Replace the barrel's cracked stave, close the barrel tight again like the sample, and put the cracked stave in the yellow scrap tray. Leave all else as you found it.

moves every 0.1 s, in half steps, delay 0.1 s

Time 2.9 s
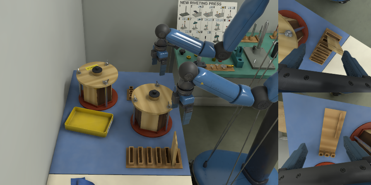C540 R537749592500600500536500407094e614708582 L554731486500600500536500407094e629698481

hold
R500494500 L500494500
R500480500e500482500 L500480500e500482500
R500464500e500464500 L500464500e500464500
R502458500e502456500 L500458500e500458500
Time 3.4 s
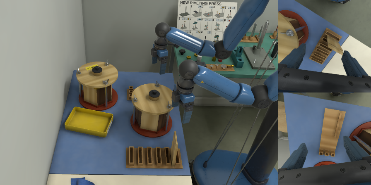C540 R537746592500600500536500407094e614706582 L553728486500600500536500407094e629696480

R502466500e502462500 L502466500e502462500
R500478500e500474500 L502478500e502476500
R500492500
hold
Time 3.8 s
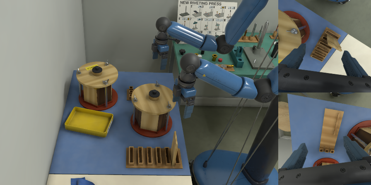C540 R537739592500600500536500407094e614698582 L554722486500600500536500407094e629688480

hold
hold
hold
B501499497
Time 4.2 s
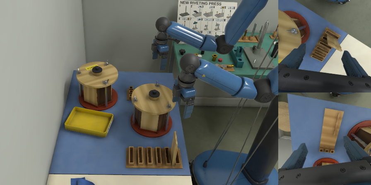C540 R537740592500600500536500407094e614698582 L553722486500600500536500407094e629688480

B506496487
B512491472
B518485458
B523480446
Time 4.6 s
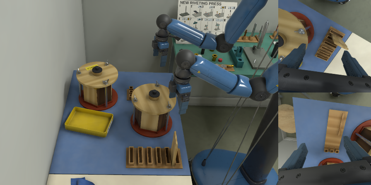C540 R537739601500600500530501405094e613698585 L548722494500600500530501405094e624688483

L492502508 B527477438
B529476432
B529476431
B527476433
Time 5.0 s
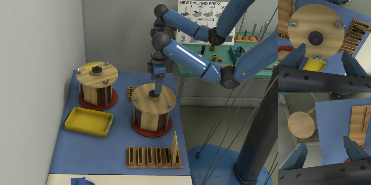C540 R537740635500600500510500401094e609698602 L526722527500600500511500401094e601688500

B525478439
B522482447
B517486459
B511491472
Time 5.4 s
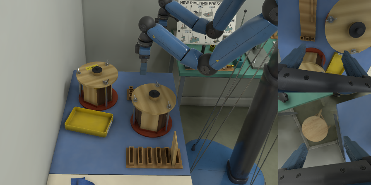C540 R544740663500600500492500400094e609698619 L514722560500600500493500400094e582688520

B505496487
hold
hold
hold
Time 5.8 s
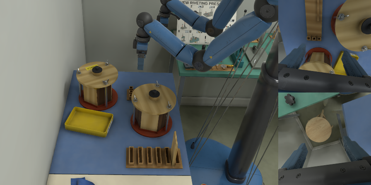C540 R546740669500600500489500401094e610698624 L513722566500600500489500401094e578688527

hold
hold
R498492501500504500500 L502504496501506502460
R500478493500506500460 L512504482503512505460
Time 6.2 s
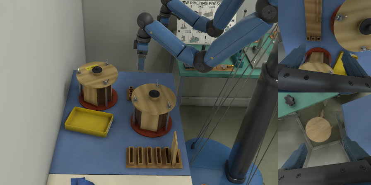C540 R547739668500600500489500401094e610698623 L513722565500600500488500401094e578688526

R500472476500510500460 L526508460503524508460
R497472458500516500460 L538512439501534509500
R494482433501520502500 L547516425500544507460
R489494412501524502500 L553518419499550506462
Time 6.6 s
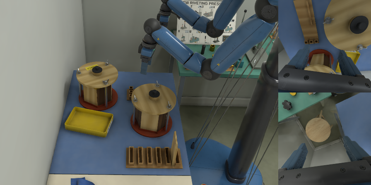C540 R546734662500600500479500402094e610699622 L519724556494600503467501405067e586694520

R488500403500528503500 L553520416496552505500
R487500399498528504500 L553520416496552505500
R487500394497528502500 L556520416494552502500
R488500393498528501460 L556520416493552500500
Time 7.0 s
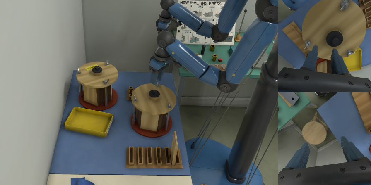C540 R543734640498600501459500409074e615700615 L531729537492600504433497426036e603700508

R488500393498528501469 L554520418492550499500
R487500394497528502500 L549520424492548496500
R487500394496530501500 L538524443494542492500
R488500396497530500500 L526530464495532489500
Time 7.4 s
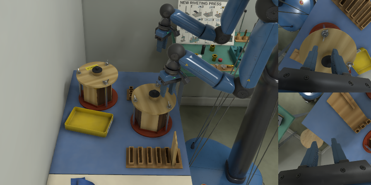C540 R540734616497600501440499420036e617701610 L543733519494600502410496456036e618702502

R485500396497528500500 L515530480496522491500
R487500394496528498500 L506524491497516495500
R487500394498528497500 L502514496499508498500
R487500394499528498500
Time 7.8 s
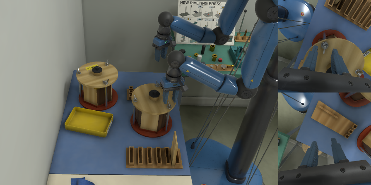C540 R538734593499600500423499436036e614700606 L545739516500600500404500471036e621702501

R488500393499530498500
R488498393499530498500
R487498399497528500500
R488502406497524500500
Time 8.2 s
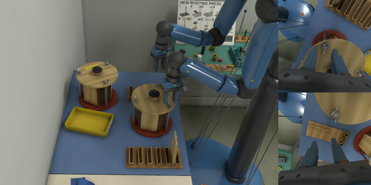C540 R535734569500600501411500454036e607698599 L546739515500600500404500471036e621702501

R489510429498520501500
R494520453498518501500
R497526475500514500500
R499522491500508500500
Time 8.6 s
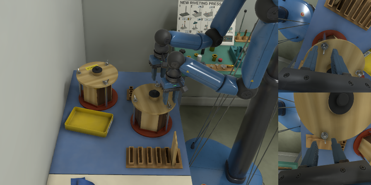C540 R533737555500600500405500468036e602696593 L546739515500600500404500471036e621702501

R500512497
R500504500
hold
hold
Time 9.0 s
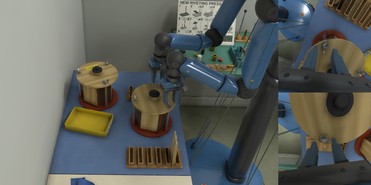C540 R533740554500600500404500471036e602696592 L546739515500600500404500471036e621702501

hold
hold
hold
R502498499
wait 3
R502510496 L504508495500498500500
R504520495498498501500 L504518492
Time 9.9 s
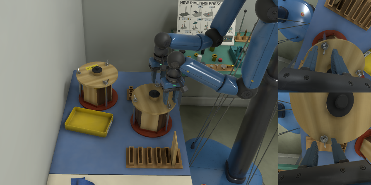C540 R533740554500600500404500471036e602696592 L546739515500600500404500471036e621702501

R505524497 L503524493500498500500
R502524499500498500500 L502524499
R500514500 L500516500
R500504500
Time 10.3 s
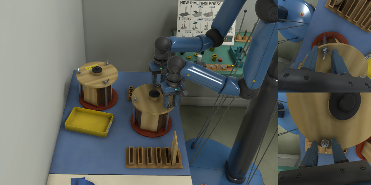C540 R534745553500600500405500469036e603696593 L546745514500600500405500469036e623702501

L500500500
R500500500500500500464 L501498502500500500464
hold
L500500500
hold
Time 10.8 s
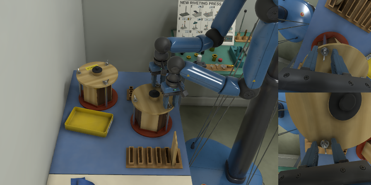C540 R534745553500600500405500469029e603696593 L546745514500600500405500469036e623702501

hold
hold
hold
hold
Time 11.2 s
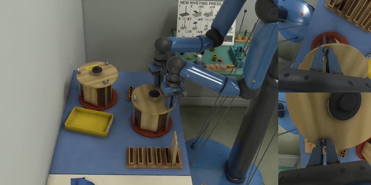C540 R534745553500600500405500469014e603696593 L546745514500600500405500469013e623702501

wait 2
R500498500500454500500 L500498500500454500500
R500498500500408500500 L500498500500408500500
R500498500500392500500 L500498500500392500500
R500498500500392500500 L500498500500392500500
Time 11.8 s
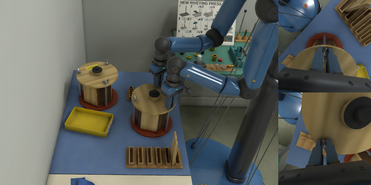C540 R534745553500600500428500431014e603696593 L546745514500600500428500431013e623702501

R500498500500392500500 L500498500500392500500
R500498500500400500523 L499498498500398500523
R500498500500438500500 L499498498500438500500
hold
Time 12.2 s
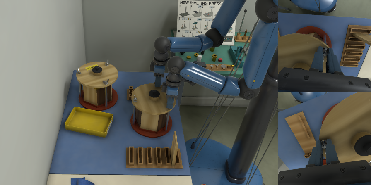C540 R534745554500600499495499400014e603696593 L546745514500600500495500400013e623702501

L499498498500496500500
R500500500500500500500
hold
hold
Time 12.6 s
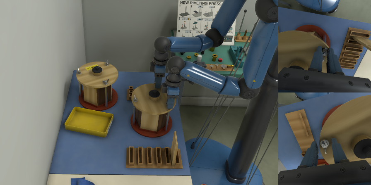C540 R534745554500600499499499400037e603696593 L546745514500600500500500400024e623702501

L500500500500502500500
R506498501
R526488509
R544482518 L496498498
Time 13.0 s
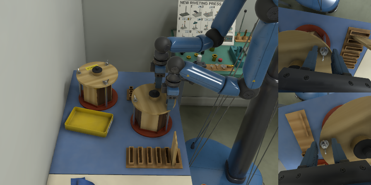C540 R535744554500600499499499400037e603696593 L546745514500600500499500400036e623702501

R536488523 L477490492
R516496530 L458482483
R497500537 L465486475
R483500539 L484496470
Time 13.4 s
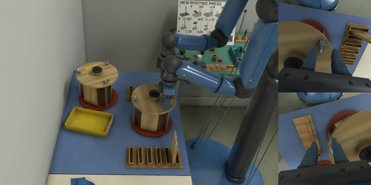C540 R541742560500600499499499400037e610699597 L540742511500600500499500400036e618702502

R472500527502500499500 L502500464
R465500510 L514498461
R451498496 L528498473
R443498489 L537500491
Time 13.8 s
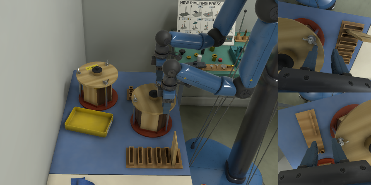C540 R535742564501600500499500400037e607698597 L541742504500600500499500400037e618702502

R459498480 L550500501
R482498471 L557500508
R503498463 L543500519
R518498460 L521498529
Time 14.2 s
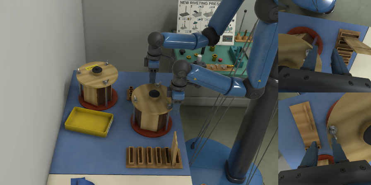C540 R527742559501600500499500400037e599695593 L552742505500600500499500400036e629702501

R528498473 L499498537
R536500492 L484500540
R548500503 L472500527
R557500508 L467498509
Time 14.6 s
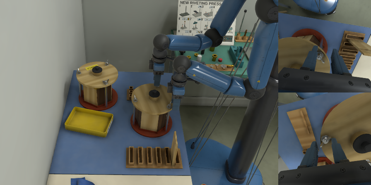C540 R534742554500600500499500400037e602696592 L551742513500600500499500400036e628702500

R539500507 L478498501
hold
hold
R500500500
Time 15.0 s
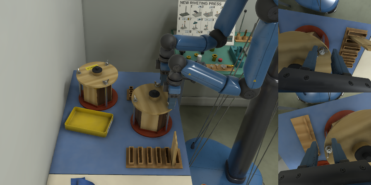C540 R541742556500600500499500400037e608698595 L547742513500600500499500400036e624702501

R500500500
hold
R500500503 L494500499
R503500515 L472500495
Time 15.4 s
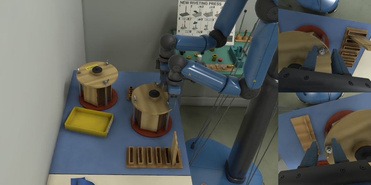C540 R540742556500600500499500400037e608698595 L547742513500600500499500400036e624702501

R505500528 L450500491
R495500538 L456500482
R483500542 L480500472
R474500526 L503498463
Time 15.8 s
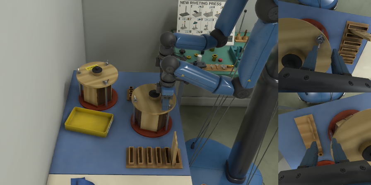C540 R540742562500600499499499400037e610699597 L539742510501600500499500400037e617702502

R466498507 L517498461
R452496495 L528498473
R443498489 L537500491
R456500480 L548500503
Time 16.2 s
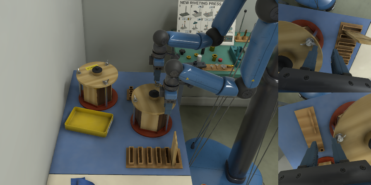C540 R531742564501600500499500400037e604697596 L544742504500600500499500400037e620702502

R482498471 L557500508
R506498464 L543500519
R518498460 L521498529
R528498473 L499498537
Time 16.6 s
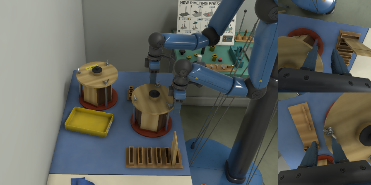C540 R528742557500600500499500400037e598694593 L553742507500600500499500400036e630701501

R536498492 L483500539
R549500504 L472500527
R559500510 L463498509
R543500519 L450498499
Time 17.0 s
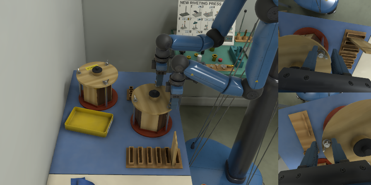C540 R537742555500600500499500400037e604697593 L549742513501600500499500400036e626702500

R518500529 L443498492
R496500540 L457500481
R483502542 L479500471
R474502526 L502500462
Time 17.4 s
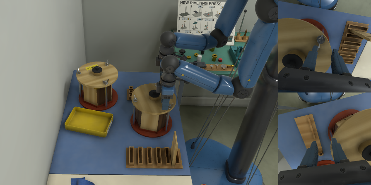C540 R540742562500600499499499400037e610699597 L539742510501600500499500400037e617702502

R466498507 L517498461
R451496496 L528498473
R441498490 L537500491
R456500480 L550502501
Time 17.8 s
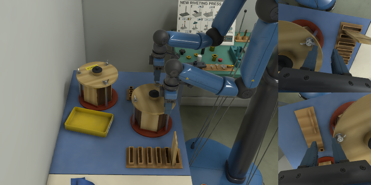C540 R531742564500600500499500400037e604697596 L543741504500600500499500400037e620702501

R482498471 L557500508
R505498462 L543498519
R518498460 L521498529
R529498475 L499500537
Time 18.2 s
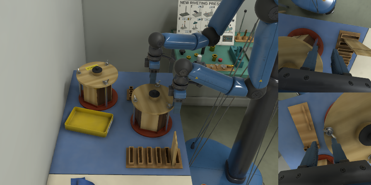C540 R528742557500600500499500400037e598694593 L553741507500600500499500400036e630701501

R537500493 L484500540
R548500503 L472500527
R559500510 L463498509
R541500520 L452498497
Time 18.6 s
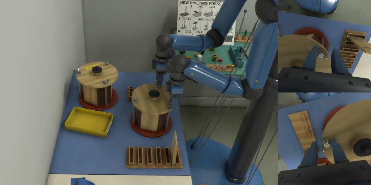C540 R537741555500600500499500400037e604697593 L549741513501600500499500400036e626702500

R518500529 L441498490
R497500537 L456500480
R483500539 L480500472
R472500527 L502500464
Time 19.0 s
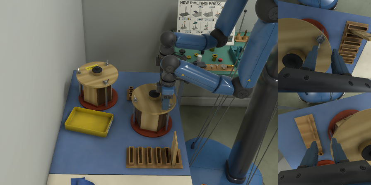C540 R540741562500600499499499400037e610699597 L539741510501600500499500400037e616702502

R464498508 L516498460
R451498496 L529498472
R441498490 L537500491
R459498480 L550502501
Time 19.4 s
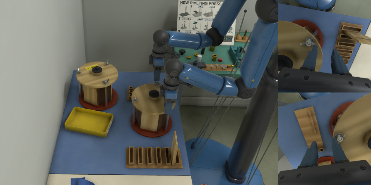C540 R531741563501600500499500400037e604697596 L544741504500600500499500400037e620702501

R482500471 L557500508
R503498463 L543498519
R518498460 L521498529
R529498475 L499500537
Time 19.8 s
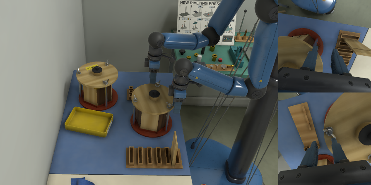C540 R528741557500600500499500400037e598694592 L553741507500600500499500400036e630701501

R534500493 L484500540
R534500503 L472500527
R529502506 L465498510
R509510496 L466498497
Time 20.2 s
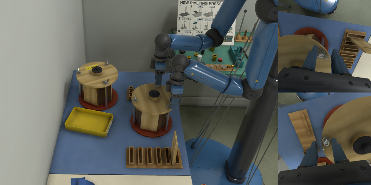C540 R535741555500600500499500400037e603696593 L549741513501600500499500400036e626702500

R491516487500500500463 L469500495
R488512489 L488510504
L508518511
L513512508
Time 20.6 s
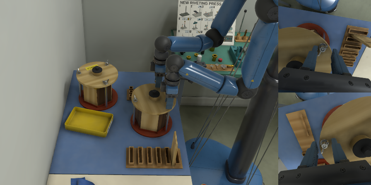C540 R534744553500600500499500400037e603696593 L545743513501600500499500400036e621702501

hold
hold
L503498500500500500463
hold
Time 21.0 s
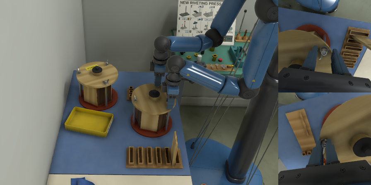C540 R534744554500600500499500400013e603696593 L546744514500600500499500400036e623702501

hold
hold
hold
hold
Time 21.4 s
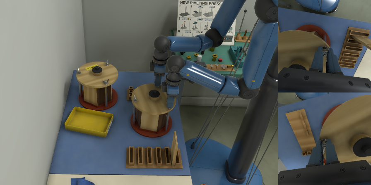C540 R534744554500600500499500400013e603696593 L546744514500600500499500400013e623702501

hold
hold
R504496499 L500496497
R504494499 L500494497
R504492499
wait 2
R504496499 L500496497
R504498499500500500524 L500498497500500500524
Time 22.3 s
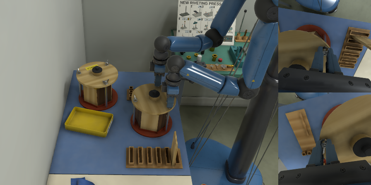C540 R534744554500600500499500400013e603696593 L546744514501600500499500400013e623702501

hold
hold
hold
hold
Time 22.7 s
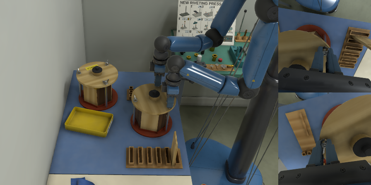C540 R534744554500600500499500400013e603696593 L546744514501600500499500400016e623702501

R502498499 L502500499
hold
hold
R504498502
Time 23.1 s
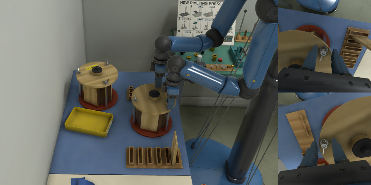C540 R534744553500600500499500400037e603696593 L546744514500600500499500400037e623702501

R524490510
R543482516 L497498500
R537486525 L478488493
R517494532 L460480484
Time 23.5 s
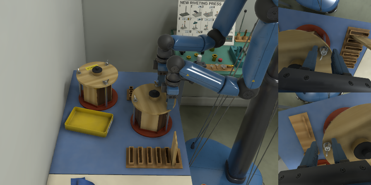C540 R539742555500600500499500400037e607698595 L546744514501600500499500400037e622702501

R497500537 L465488475
R483502539 L483496468
R472502527 L501500463
R464500508 L514500461
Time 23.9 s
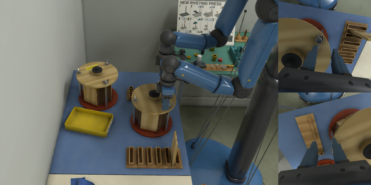C540 R540741563500600499499499400037e610699598 L539741509501600500499500400037e616702502

R451498496 L526500474
R441498490 L536498492498500501500
R459498480 L550500501
R484498470500500500500 L559500507
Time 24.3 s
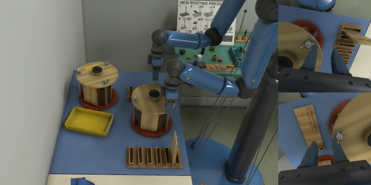C540 R529741563500600500499500400037e601696595 L544741504500600500499500400037e622702501

R505498462 L544498520
R518496460 L521498529
R529498475 L499500537
R533500494 L484500540
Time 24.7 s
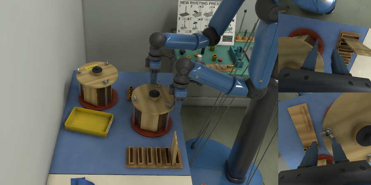C540 R529741555500600500499500400037e599694592 L553741508500600499499499400037e630701500

R532500504 L472500527
R527502508 L464498508
R508510497 L466498497
R491516487500500500463 L474500494
